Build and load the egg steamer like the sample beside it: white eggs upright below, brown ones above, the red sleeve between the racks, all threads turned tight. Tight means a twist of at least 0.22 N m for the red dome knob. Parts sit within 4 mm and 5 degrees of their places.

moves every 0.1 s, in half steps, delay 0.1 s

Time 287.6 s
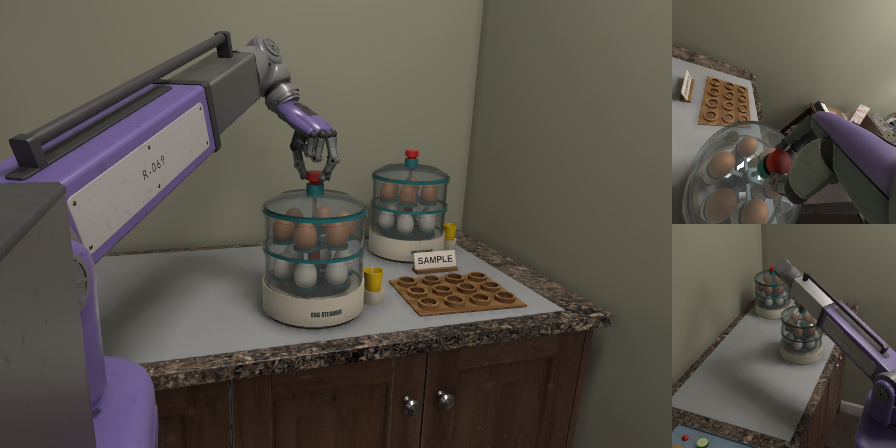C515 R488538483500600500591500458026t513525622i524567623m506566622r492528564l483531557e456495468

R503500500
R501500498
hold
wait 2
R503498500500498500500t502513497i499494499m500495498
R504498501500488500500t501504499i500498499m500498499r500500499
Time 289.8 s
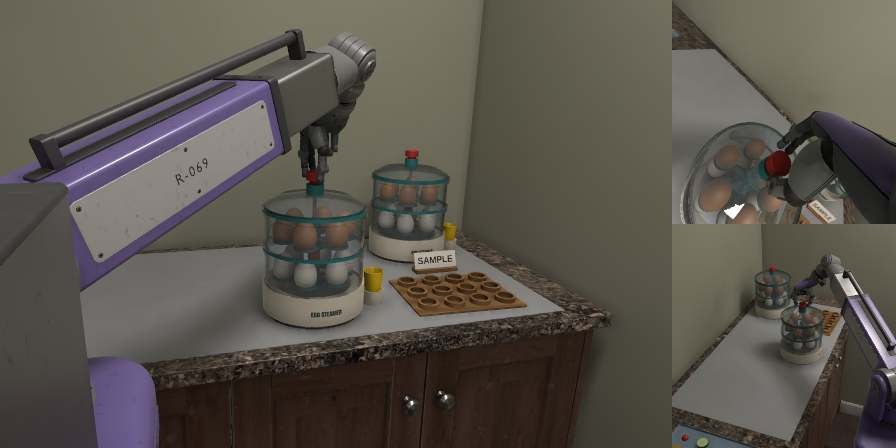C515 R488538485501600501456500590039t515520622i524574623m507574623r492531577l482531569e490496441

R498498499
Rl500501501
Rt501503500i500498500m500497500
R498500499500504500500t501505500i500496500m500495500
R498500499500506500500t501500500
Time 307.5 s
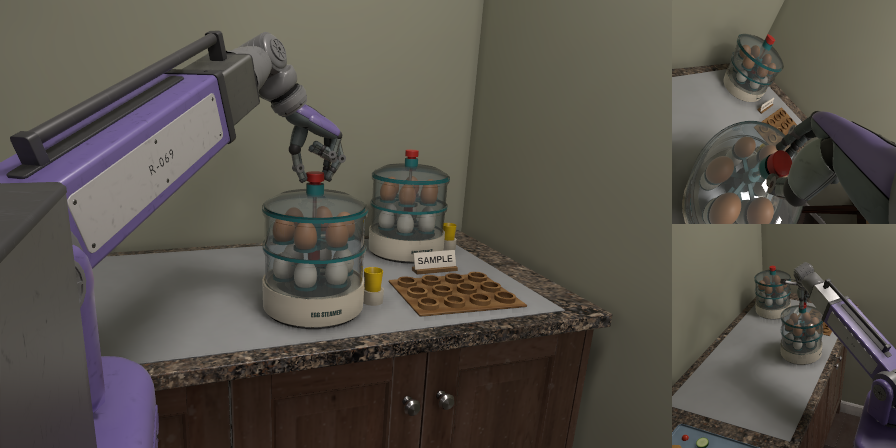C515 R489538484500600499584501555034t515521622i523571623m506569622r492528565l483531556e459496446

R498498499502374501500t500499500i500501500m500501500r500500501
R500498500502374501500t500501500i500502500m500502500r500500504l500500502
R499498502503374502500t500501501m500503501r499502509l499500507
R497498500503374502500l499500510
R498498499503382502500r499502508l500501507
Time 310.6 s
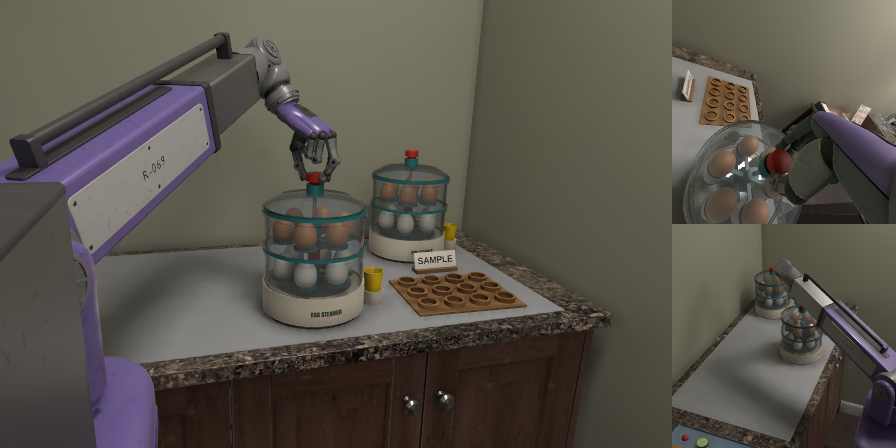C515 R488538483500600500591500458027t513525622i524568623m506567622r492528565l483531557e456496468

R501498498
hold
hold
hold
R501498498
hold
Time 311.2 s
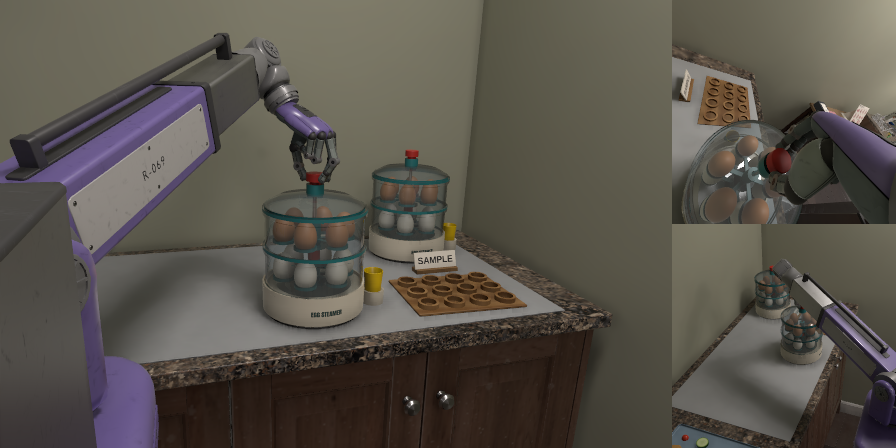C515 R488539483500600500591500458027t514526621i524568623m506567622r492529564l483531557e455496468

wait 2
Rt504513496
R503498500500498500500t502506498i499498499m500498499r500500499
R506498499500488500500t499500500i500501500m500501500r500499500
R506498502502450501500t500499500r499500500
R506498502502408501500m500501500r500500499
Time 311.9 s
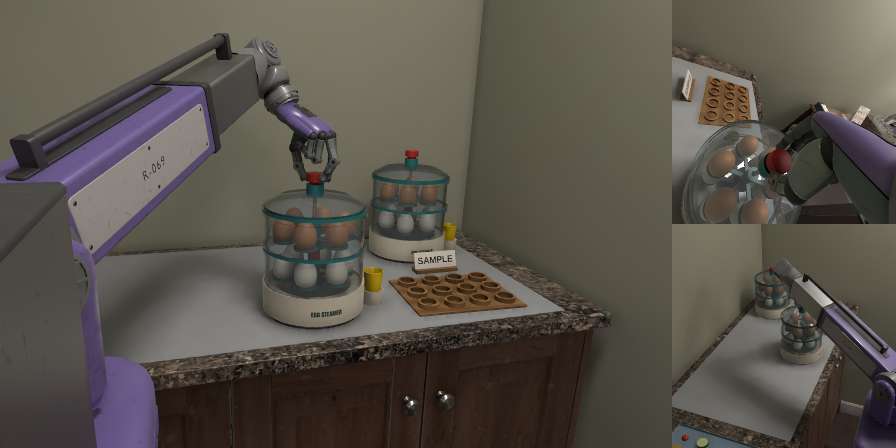C515 R488539483500600500592500461029t514524621i524569622m506567622r492529565l483531557e455496468

R502498501500382500500t501500500i500501500m500501500r500500499
R500498500500374500500i500502500m500502500
R500498500501374498500t499499499i500503500m500503500
R500498500503376500500i500501500
R498498499503376500500
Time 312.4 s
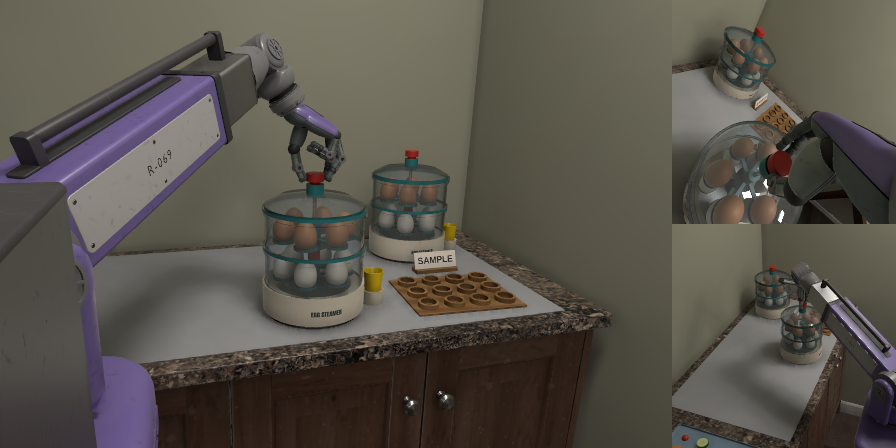C515 R489538484499600499589501546034t515521622i524571623m506570622r492528565l483531557e459496446

R498498499502374501500
R498498499502374501500
R497498500503374502500t500500501i500501500m500502500r500500503l500500502
R497498500503374502500t501500501i500502501m500502501r499502509l500500508
R498498499502382501500m500502501l499501506
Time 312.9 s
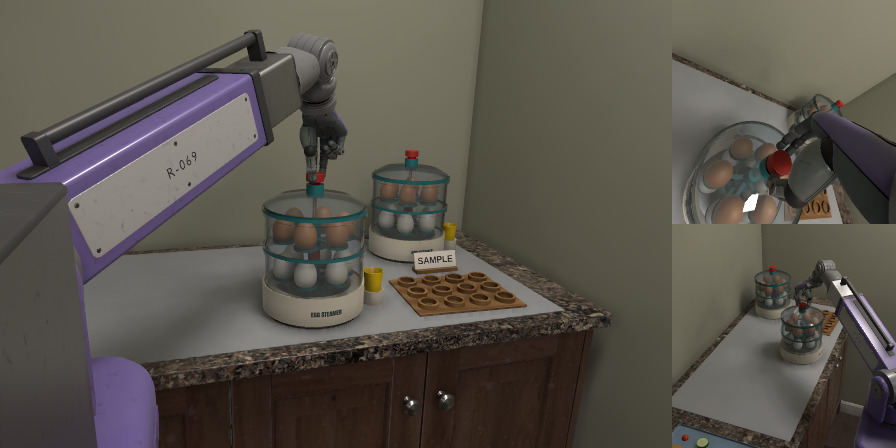C515 R488538484501600499506501600035t514521621i524571623m506571622r492528565l483531557e478496436

R500498500502420501500i500501500r499501505l500500507
R500498500500462503500m500501500r500501503l500500505
Rr500501503l500500504
hold
Rl500501502
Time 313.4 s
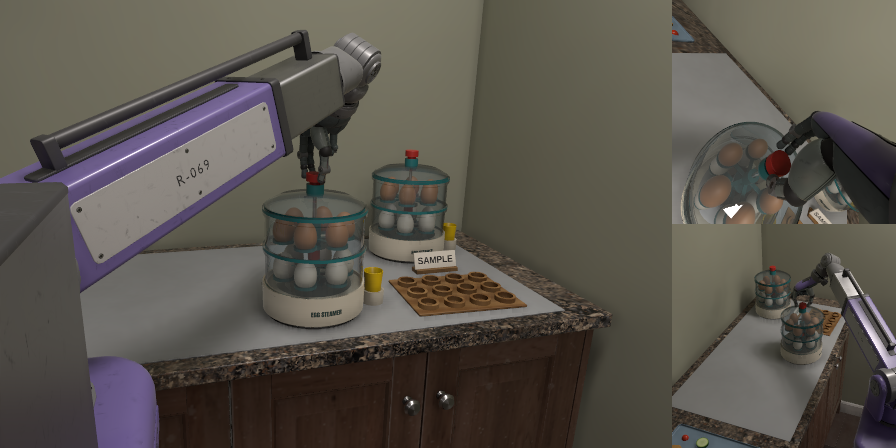C515 R488538485500600500452500588038t515521622i524573623m506574623r492531575l482531567e491496442

R498500499500502500500t500504500i500497500m500496500r500500502l500501504
R498500499500504500500t500505500i500496500m500495500l500501503
R498500499500506500500t500501500i500496500m500495500
R498498499500508500500t500499500i500496500m500495500
R500500500500532500500t501501500i500499500m500499500
R500500500500572500500t501512497i499496499m500496498r500500498l501500499
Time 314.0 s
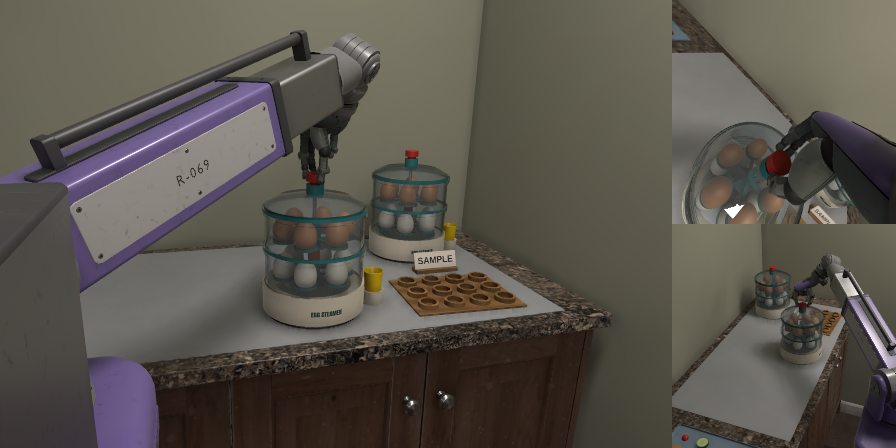C515 R488538484500600500455500590032t514522622i524569623m506568623r492531578l482532570e490496441

R501500498500606500500t503526492i498490498m499490496r500499496l501500497
R500498497500620500500t506538483i498483495m499484492r500499496l502499496
R500496500501624498500t507539482i498482494m499482492r500499496l502499496
R500496500501624498500i498480494m500482492r500499496l502499496
R500496500501626498500t510535484i497482494m500483493r500499496l501499496
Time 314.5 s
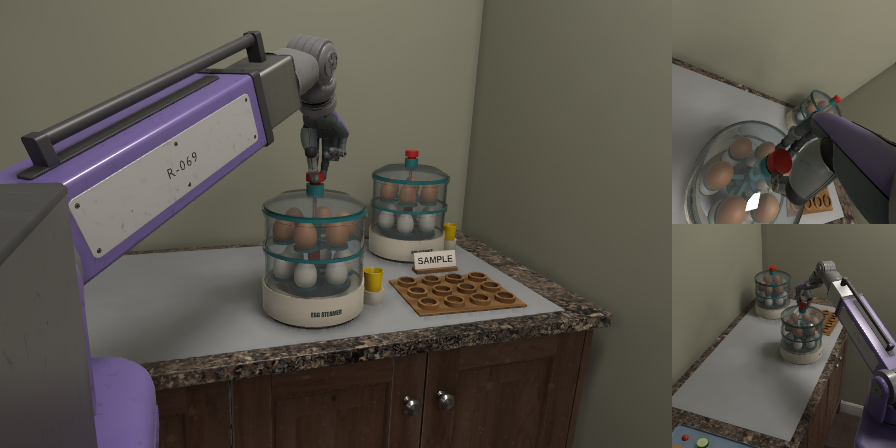C515 R488539484499600499531501595024t510526621i524566622m505565621r492530575l483531566e473497436

R503496500500624497500t512532487i497485496m500485494r500499496l501499496
R503496500500624497500t513528489i497488497m499487495r500499496l501500497
R502496497500626497500t514524492i497491498m499489496r500499496l500500497
R502496497500626497500t512521493i498492498m499491497r500499496
R502496497498626499500t511518495i498493499m499492498r500499496l500500498
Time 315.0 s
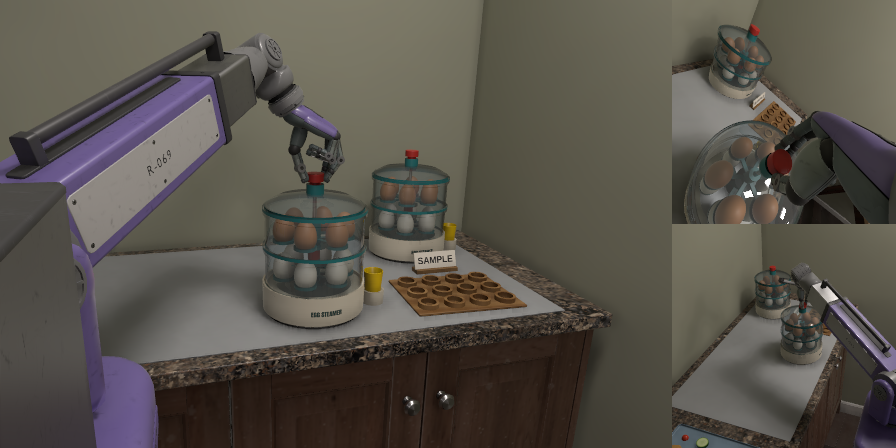C515 R488539484499600501599501513025t511526621i524566623m506566622r492528569l484530559e455496455

R502496497498604499500t510516496i498494499r500500496l500501499
R502496497498560499500t510515496m500492497l500501499
Rt511515496m500493497
Rt511514496m500494497r500501497
Rt512515496m500495498
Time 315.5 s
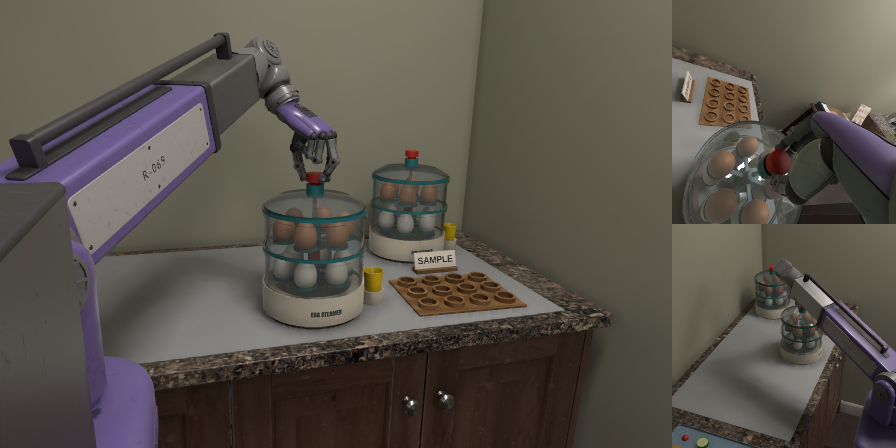C515 R488538483500600501591500458026t511525622i524566623m506565622r492528565l483531557e456496468

R500500500500500500500t512516495i498493498m500494498
hold
hold
hold
R503498502500500500500t510513496m499495498
R503498502499490502500t504505499i500497499m500498499r500500499
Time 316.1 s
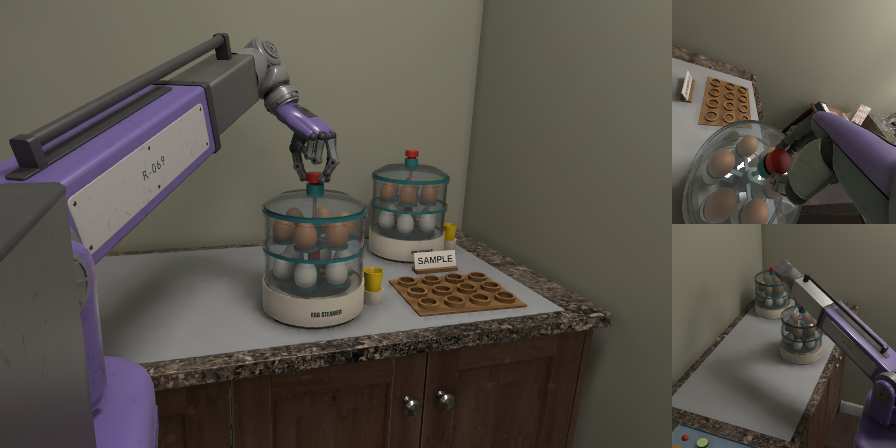C515 R488539483500600501591500459026t512526621i523567623m506565622r492529564l483531557e455496467

R505498504499452502500t500499500i500501500m501500500r500500501l501500500
R505498504500410500500m501501500r499500500l500500499
R502498504500382500500t501500500i500501500m500501500r500500499l499500500
R500498503500376500500t500501500i500501500m500501500r500500499l500500501
R500498500501376498500t499499499i500503500m500502499l500500501
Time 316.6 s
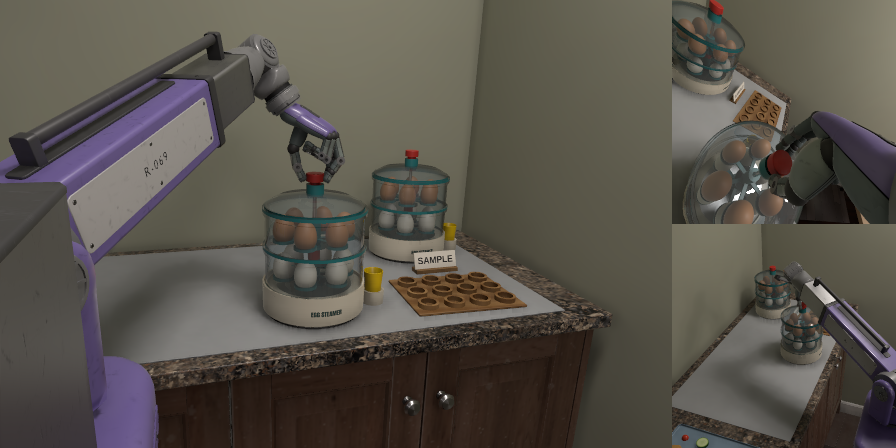C515 R489539484499600499599501517031t512522622i523568623m506568622r492529564l482531556e455496455

R500498500503374500500t499497499i500504500m500504500
R498498499503376500500
R500498500502374501500t500498500r500500502l501500502
R500498500502374501500t502500500i500501500m500502500r500500503l500500502
R499498502503374502500t503501501i500501501m500502501r499501509l500501506
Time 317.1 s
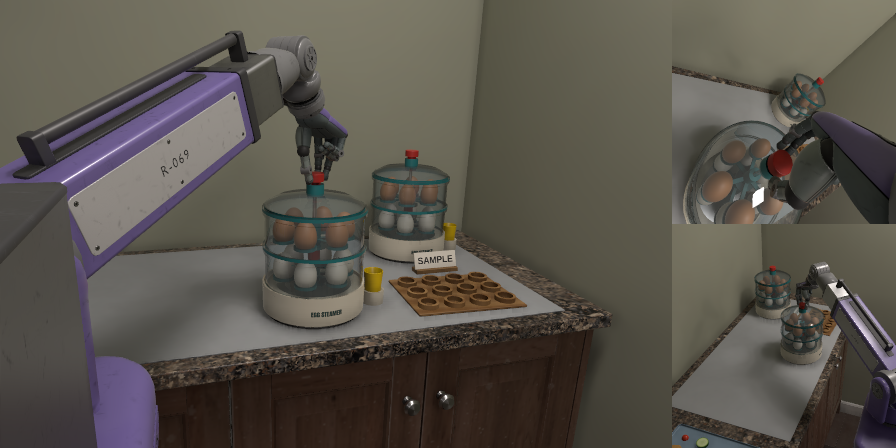C515 R488539484500600499537501593037t511520621i523572623m507571622r492529565l483531558e469497437

R497498500503374502500l500501510
R498498499502382501500i500501500m500501500r499502508l500501509
R500496497502420501500t501501500m500501500l500500506
R501496498500462503500r500501503l500500504
R498498499l500501502
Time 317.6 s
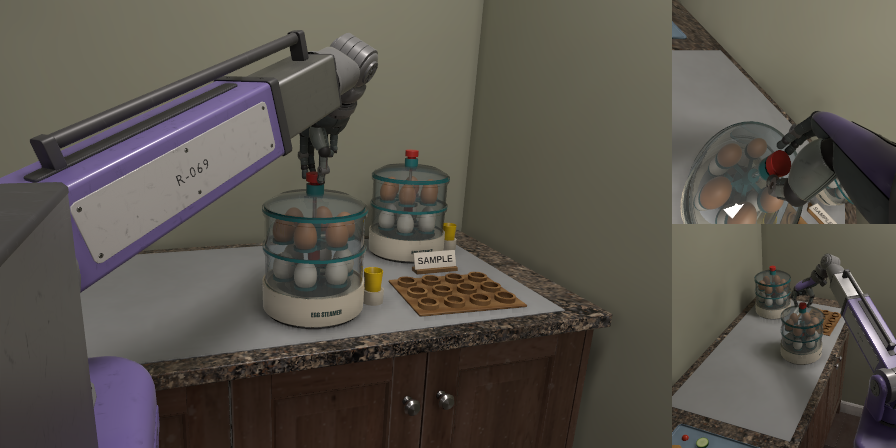C515 R488538485501600500454500589038t514521622i524573623m507574623r491531577l482531568e490496441

Rl500501502
R498500499
hold
hold
R500500497
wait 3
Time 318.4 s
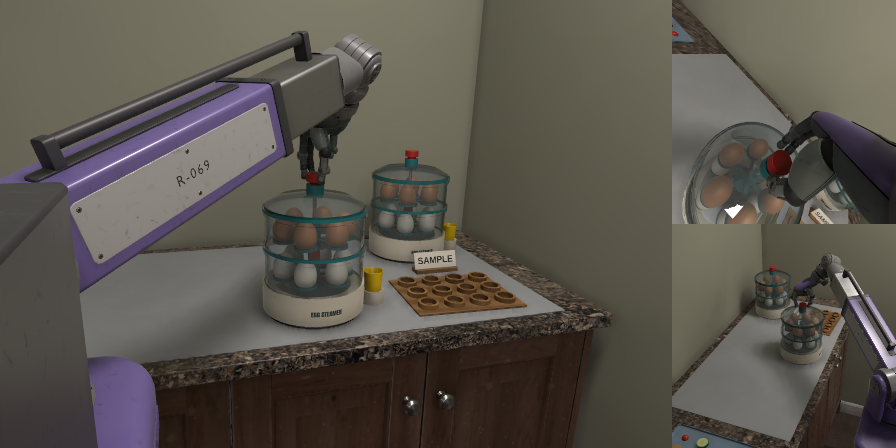C515 R488539484500600500453500588038t515521622i524574623m507574623r491531578l482532570e491496442

R500498500500502500500t500502500i500499500m500498500
R500498500500506500500t500505500i500496500m500495500
R500498500500508500500m500495500
R499498502501514498500t500499500i500496500m500495500
R499500502501550498500t500499500i500496500m500496500
R500500500498590499500t500502500i500499500m500499500
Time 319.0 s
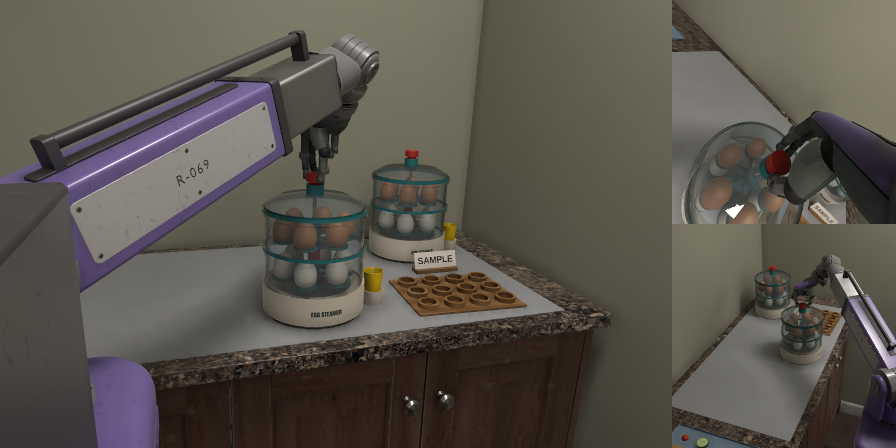C515 R488538485500600500460500592032t515522622i524569623m507568623r491531578l482532570e490496441

R501500498500616500500t501513497i500497499m500496498r500500498l501500500
R501498498501622498500t503527492i499490498m499490496r500499496l501500497
R501496498501622498500t506537484i498484495m499483492l501499496
R500496500501624498500i498484496r500499496l501499496
R503496500500626497500t512533486i497484496m499482493r500499496l501499496
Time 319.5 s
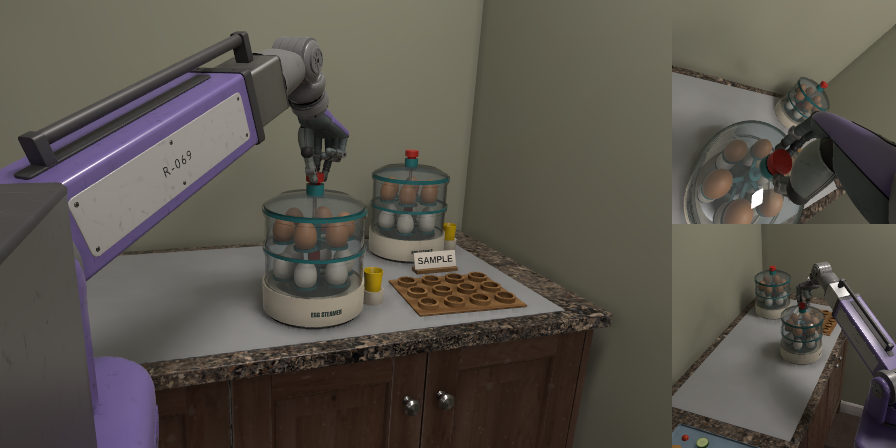C515 R488539484499600499550501587023t507527621i524565622m506565622r492530575l483531566e471497437

R501496498500626497500t516530488i497486496m499484494r500499496l501500496
R502496497500626497500t520525491i497489497m499486495r500499496l501500496
R501496496500622497500t522520494i497492498m499491497r500499496l501500496
R496494502500598497500t520513497i498495499m499496499r500499496l501500496
R497496508498570499500t513507499i499498500m500501500r500499496
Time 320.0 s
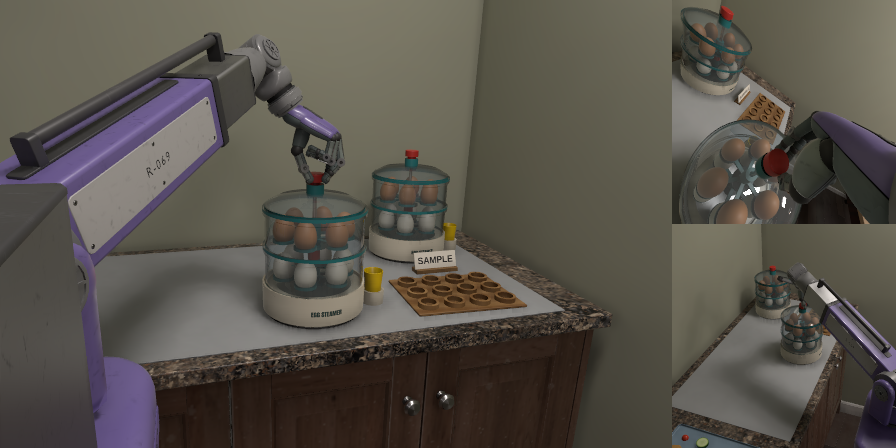C515 R489539482500600501600500499014t503532620i523565622m506559620r492529569l484531559e455497456

R497496510498550499500t512502500i500499500m500503501r500500496l500500498
R502502501500484500500t512502500i500499499m501502500
Rl500500501
Rr500501498
Rt508503500i499497500
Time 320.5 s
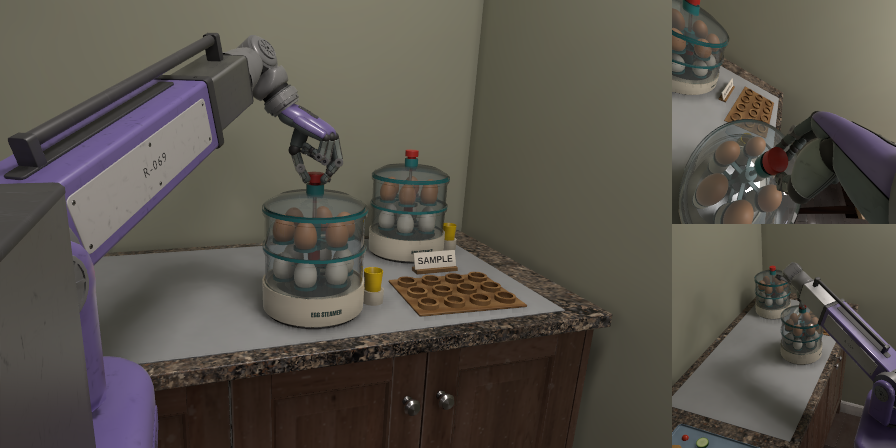C515 R489539482500600501600500497020t506530620i524567622m506562621r492529566l483531557e455497456

hold
R501500506500498500500t504502500i500499500r500500499
R500500510499496502500t501501500i500500499r500499500l501500500
R500500513499494502500t501500500i500501500l500500499
R502498514499494502500t502499500i500501500m500501500l500500499
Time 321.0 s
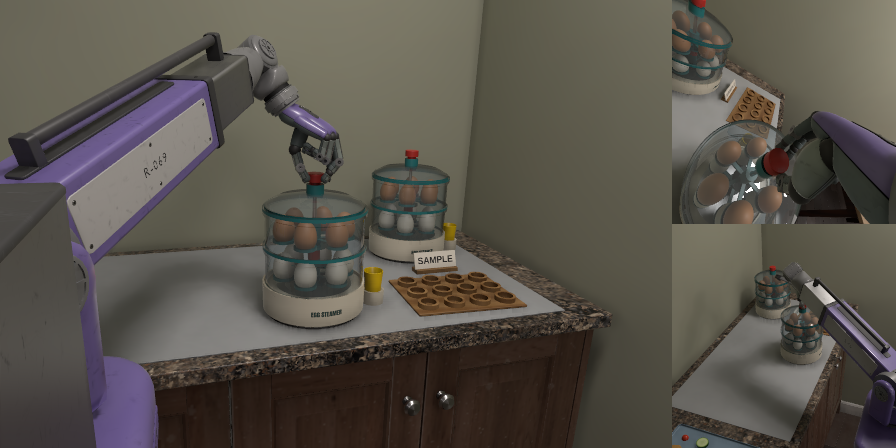C515 R489539483500600500600500499021t504529620i524567622m506563621r492529566l483531557e455496456

R500498513500484500500t503499500i500502500m500502500l500500501
R500498510500462500500l500500501
R501500506500444500500t505498500i500505500m500504500
R500500503500436500500t510496501i500505500m500508500r499501505l500500506
R500498503500436500500t514496501m500509500r499501506l500500505
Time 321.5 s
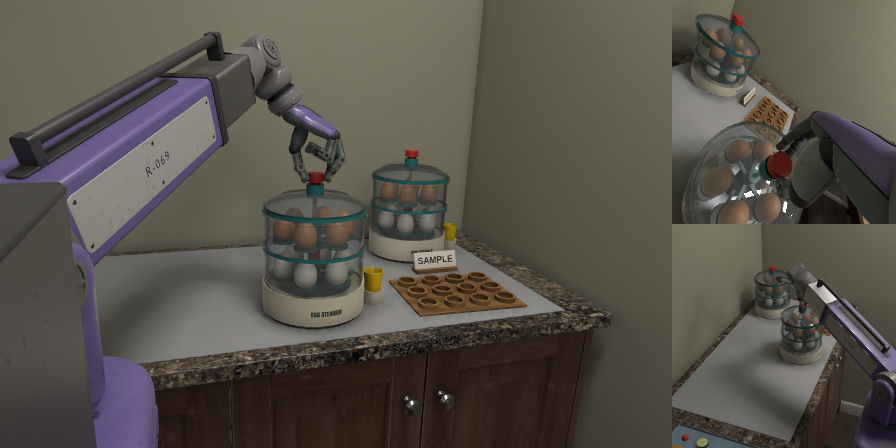C515 R489539485500600500597501526031t504523620i524571623m506568622r492528566l483531557e456496452

R500498503500436500500t514498501m500505501r500500506l500501509
R499498502501446498500t512500501r500501503l500501505
R501500498503468500500r500501503
Rr500501503l500501502
Rt496501500r500501503l500501502
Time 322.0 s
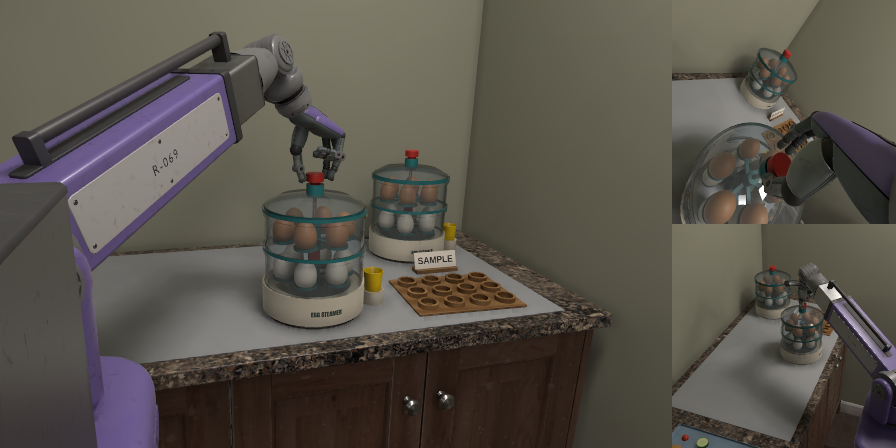C515 R489539485500600500578500562040t521520622i524574622m506574623r492530574l482531566e461497443

R500498500500502500500t494501500l500501502
Rr499501502l500500504
Rt495502499
Rt497501499i500501500m500499500
R501500496500502500500i500498500m500496500
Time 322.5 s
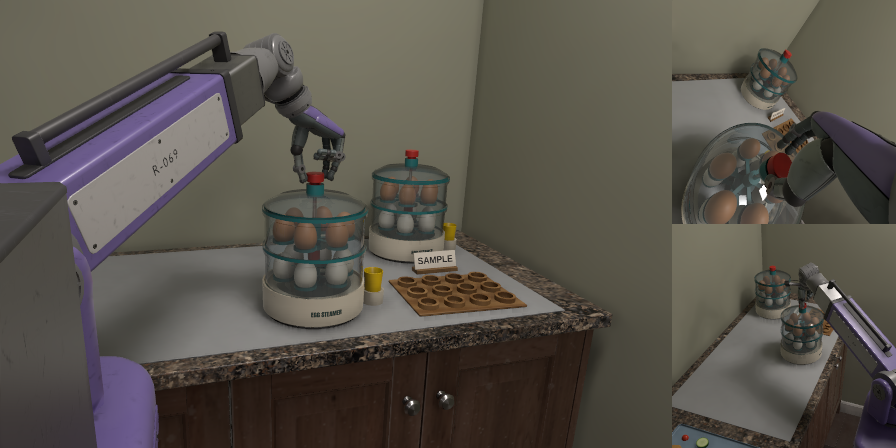C515 R489539485500600500579500562040t516519622i524574622m506574623r491531579l482532570e461497443

R501498496500504500500t499500500i500494500m500492500
R500498493500506500500i500491500m500490500
R499498494500508500500i500491500m500495500
R499498494500508500500i500493500m500495500
R500498497500508500500t500501500i500501500m500499500
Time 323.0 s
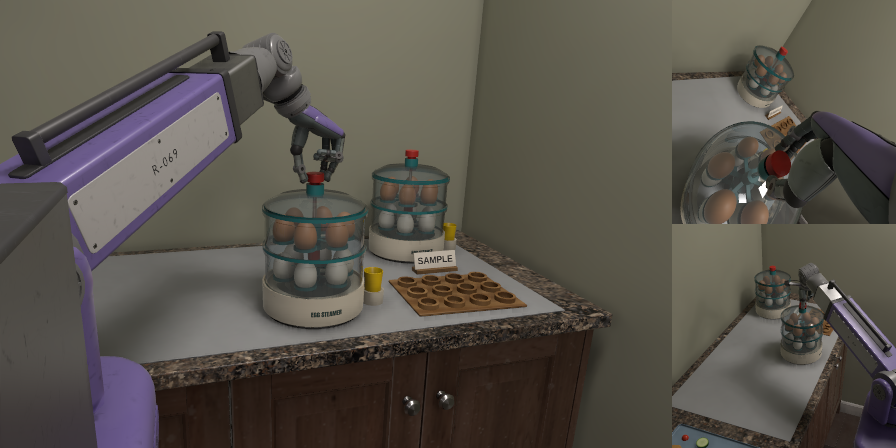C515 R489538484500600500581500558031t515519622i524566623m506565623r491531579l482532570e461497443

R498498499500508500500t501510498i499498499m500495498r500500498l500500499
R498500499500508500500t502524493i498491497m499489495r501499496l501500497
R498500499500508500500t504536486i498483495m499482491l502499496
R501498498500508500500t505538483i498481494m499480490r500499496l502499496
R501498498500512500500t506538483i497480494m499478490r500499496l501499496
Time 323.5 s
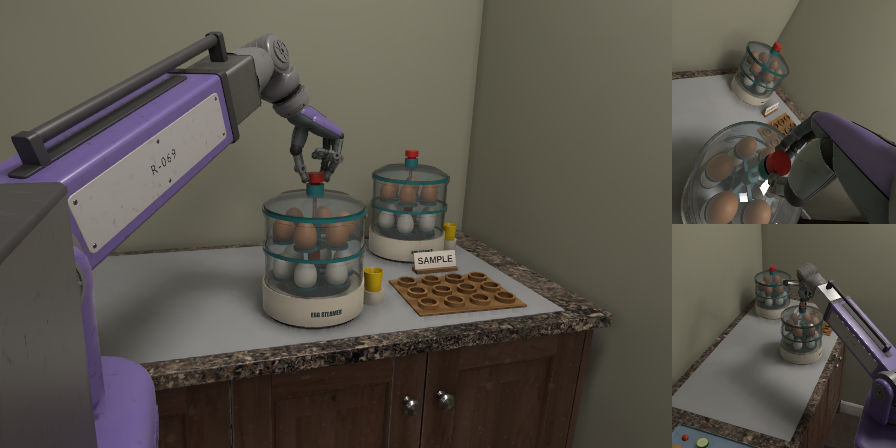C515 R489538484500600500585500553026t514524621i524564622m507564622r492530576l483531567e460497444

R500498500500520500500r500499496l501499496
R500498500500524500500r500499496l501500496
R501498498500526500500t508538482i497480493m503482491r500499496l501500496
R501498498499526502500i497480493r500499496
R501498498499526502500r500499496l500500498
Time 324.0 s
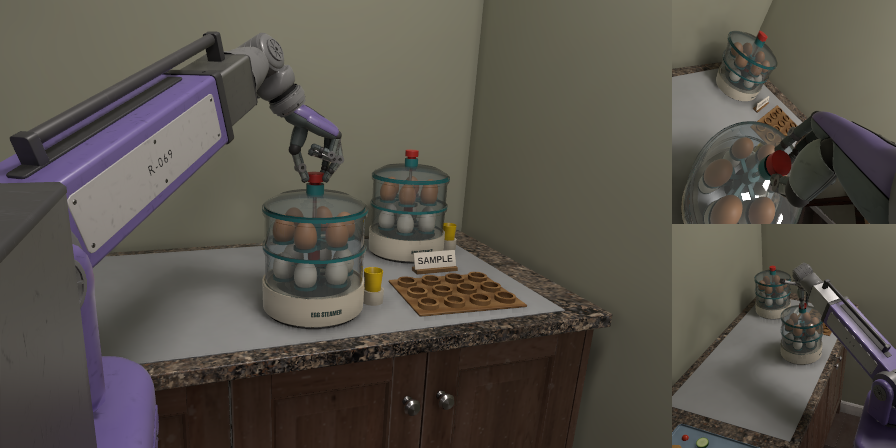C515 R489538484500600500593500536023t510524621i524564622m501561622r492529570l484530560e457496448

R501498498500520500500r500499496l500500498
R500498497500514500500t512537483i496482494r500500496
R501498496500512500500t513536484l500501499
R501498496500510500500t514535485m504482491r500500497
R501498496500510500500t514534485m504483491r500500497
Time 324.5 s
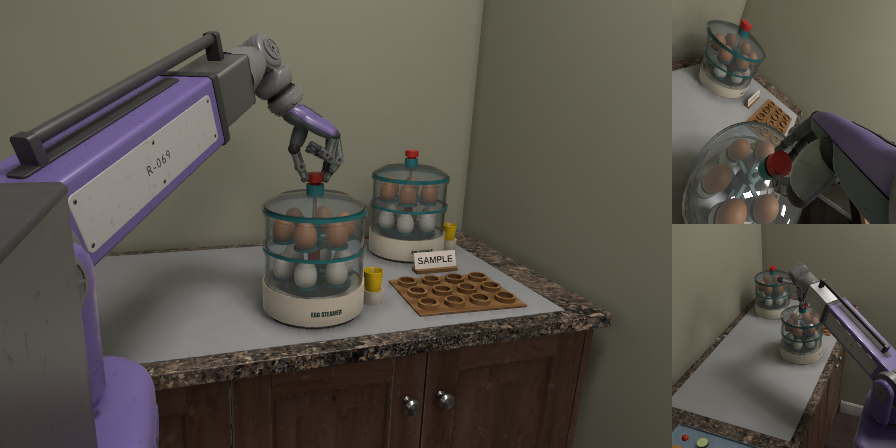C515 R489538484500600500597500526023t508524621i523563622m502561622r492528566l483531557e456496450

R500498500500498500500
Rt512535485m496483492r500501498
hold
hold
hold
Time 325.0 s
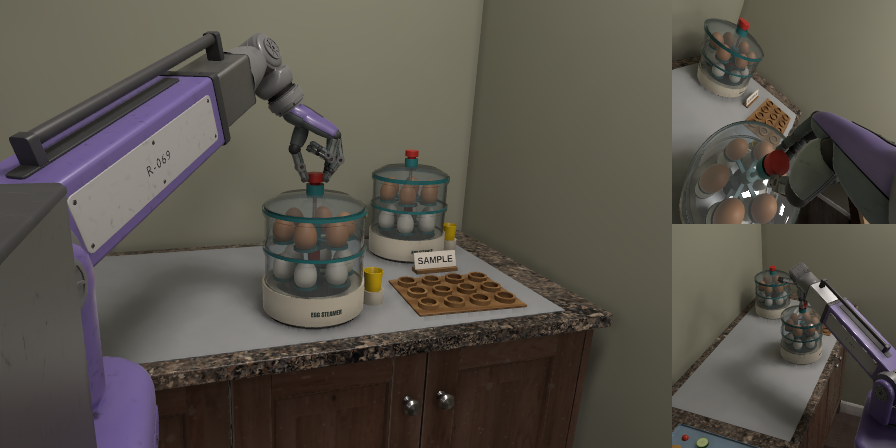C515 R489538483500600500597500526024t511524621i522565623m506561622r492529564l483531556e457496450

R496498505500496500500t508521494i499489497m500491496
R495500506500494500500t501502500i500499500m500499500r500499500l501500500
R495500506502492501500t500499500i500501500m501500500r500499500l500500499
R494500508502490501500m500500499r500500499l499500500
R495500506500476500500t501500500m500500499r500501500l500500501
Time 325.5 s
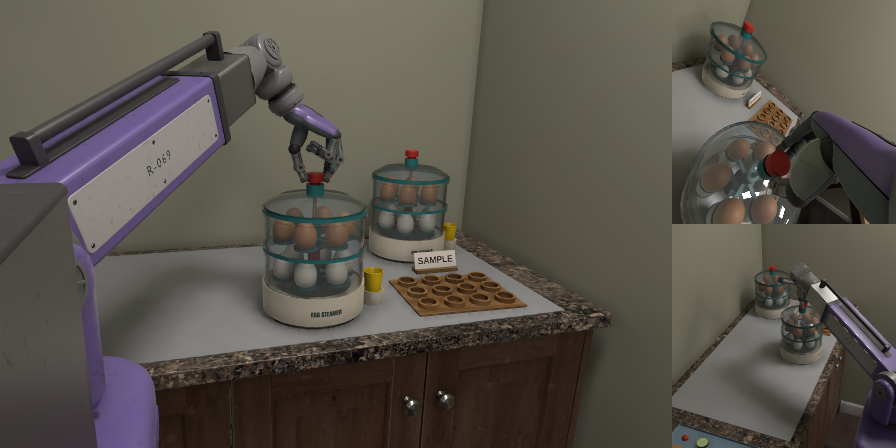C515 R489538484500600500595500530028t510522622i522567623m506564623r492528565l483531556e457496450

R495500506500460500500t501499500i500501500m500500499l500500501
R496500505500448500500t502496499i500504500m501503499
R498498503502448501500t504495500i501508500m501509500r499501504l500500502
R500498500502466501500t504498500i501506500m501510500r499501506l500500505
Rt502502501m500507500l500500507
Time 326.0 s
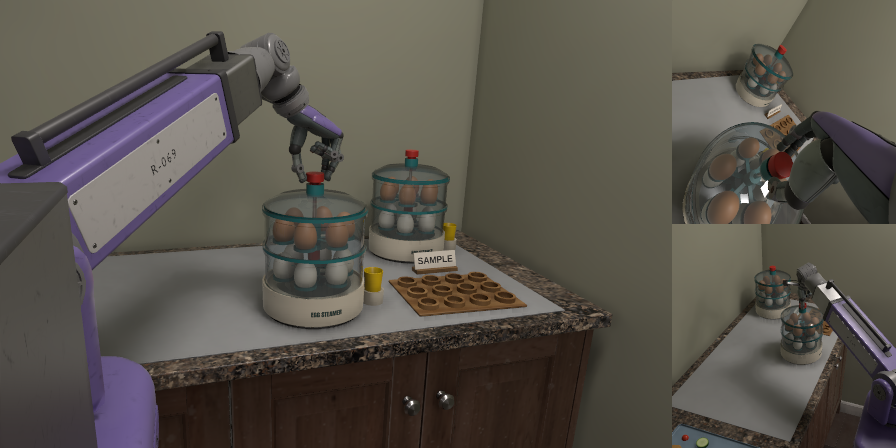C515 R488538485500600500580500559039t513518621i523572623m507571623r492529567l483531558e460497444

Rm500501500l500501510
Rt501503500i501500500r500501503
Rr500501503l500501504
Rr500501503l500501502
Rr500501503l500501502
Rt500499500i500497500m500497500r500500503l500501503
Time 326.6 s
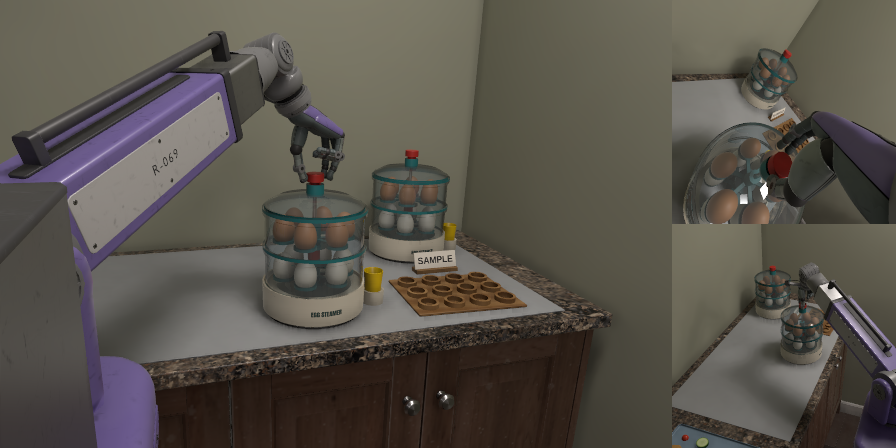C515 R488538485499600500579500562039t515520622i524574623m507574623r492531576l482532568e461497443

R501498498500502500500i500494500m500494500
R501498496498506499500i500491500m500491500
R501500496498508499500i500490500m500490500
R501500496501508498500t501512498i499497499m499497499r500500498l501499500
R500500497500508500500t502527493i498492498m499492496r500499496l501499497
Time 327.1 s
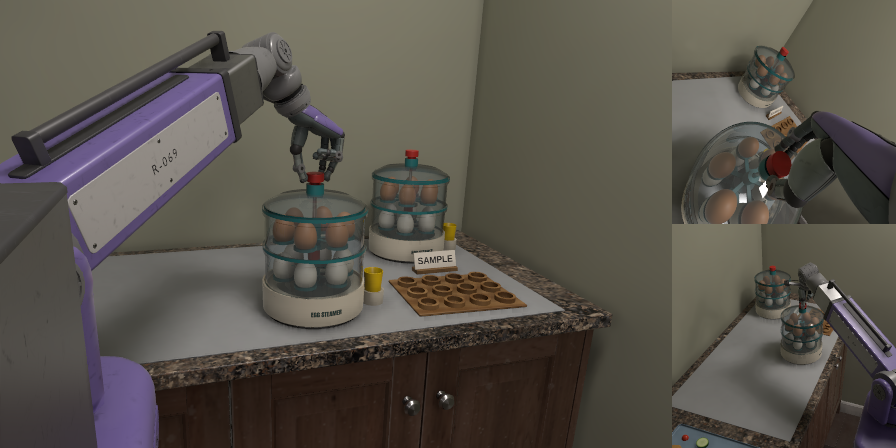C515 R489538485500600500581500559030t515520622i524565623m507565623r492531578l482533570e460497443

R500498497500508500500t504538484i497484494m499485492l501499496
R501498498500508500500t505539482i497480492m499482491r500499496l502499496
R503498500500506500500t506539482i497478493m499479491r500499496l502500496
R503498500500508500500i497478493r500499496l501500496
R504498498500512500500r500499496l501499496
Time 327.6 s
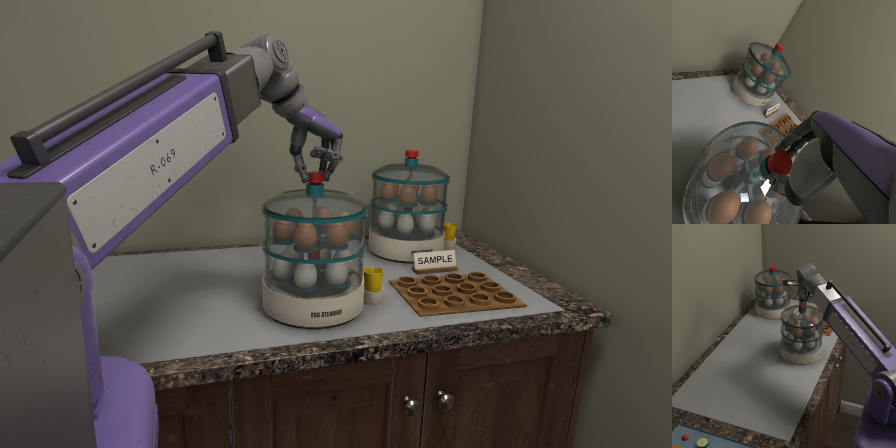C515 R488538484500600500584500554025t513525622i524565623m506565622r492530573l483531564e459497444

R502498497500518500500t508540481i497479493r500499496l500499496
R502498497500524500500r500499496l500500496
R502500497500526500500m499480490r500499496
R502500497500526500500t510539481i497480493r500499496l500500498
R504498495498526499500
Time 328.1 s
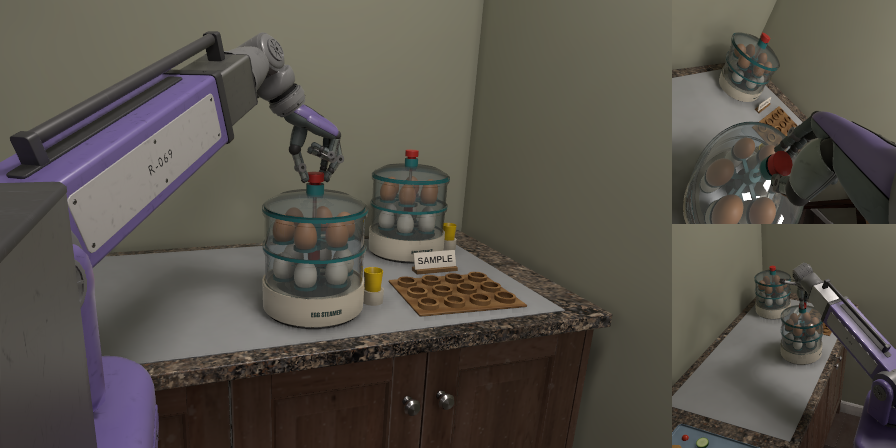C515 R488538484500600500592500538024t509525621i525563623m504565622r492528567l483531558e457496448

R504498495500524500500t513538482i496481493m502481491r500500497l501500499
R504498498500518500500
R503498500500512500500
R500498500500510500500m499483492r500501498
R500498500500510500500
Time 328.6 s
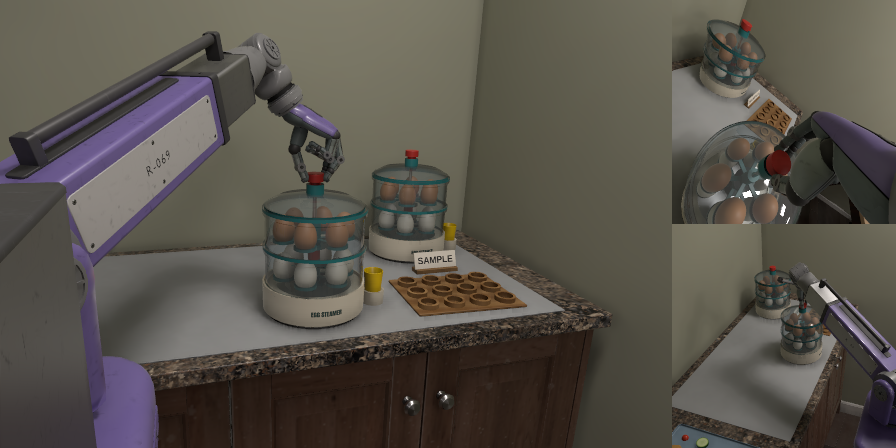C515 R489538484500600500596500526024t510525621i525564622m507564622r492528565l484531557e456496450

R500498500500510500500t514537483
R502498501500514500500
R501498498500520500500t515537483m498482492
R501498498500524500500t514538482
R501498498500526500500
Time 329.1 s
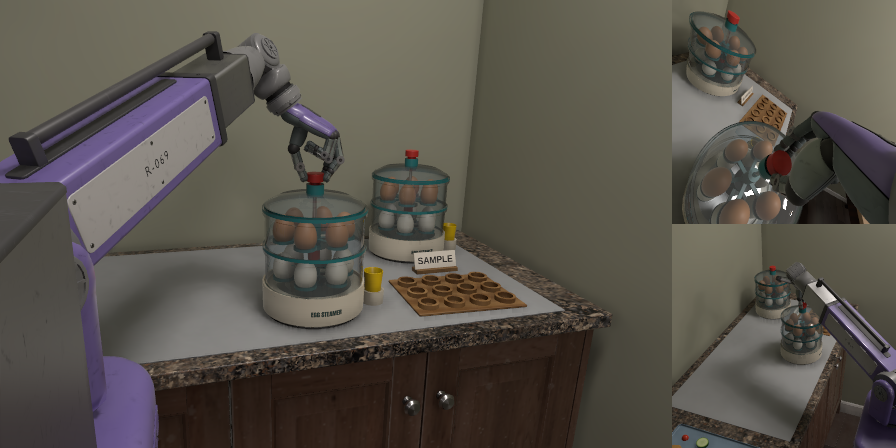C515 R489538484500600500599500516024t511525622i525563622m507565622r493529564l484531556e456496453

R502498497498524499500t515538482
R501498496498518499500
R501498496500514500500
R501498498500496500500
Rt517538482m499481491
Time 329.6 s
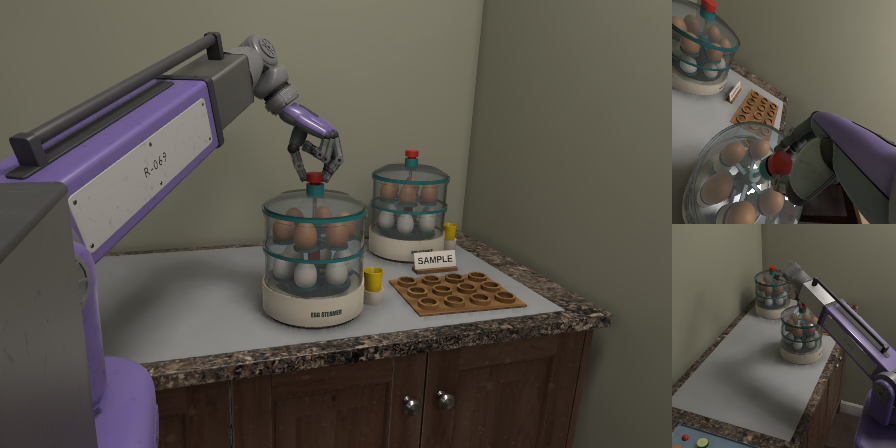C515 R489538484500600500600500502024t510525621i524563622m506566623r493529564l484531556e455496457

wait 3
Rt511525491i497489497m500488495
Rt502504499i499498499m500498499r500500499
Rt499500500i500501500m500501500r500499500
Rt500499500r499500500
Ri500501500m500501500r500501500
